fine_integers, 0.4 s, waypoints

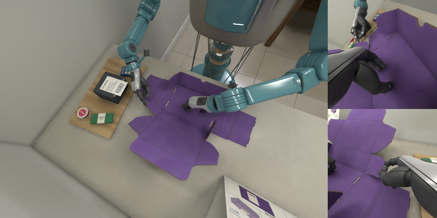R 526 -183 31, -6 63 -77, 99 11 1, 0, tips 33 78 95, 28 111 121, 5 41 64. L 500 37 17, 1 -1 -100, -19 98 -1, 42, tips 16 -20 123, 21 -77 125, 4 -78 125. Base. Camera 753 84 657, -28 -26 -93, -48 87 -10
52632,-18329,3101,-17128,-19103,-6192,0,3291,7798,9456,2789,11075,12118,532,4053,6356,49984,3680,1679,-2952,31198,-112,4195,1555,-2040,12324,2097,-7709,12480,416,-7761,12485,0,0,0

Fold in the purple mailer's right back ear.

50868,-17890,5374,-14658,-21823,-4428,0,3264,7814,9533,2913,10927,12155,532,4055,6346,49771,4054,604,-2950,31276,92,5016,1474,-1490,12433,2097,-7924,12520,409,-7991,12563,-5,9,1
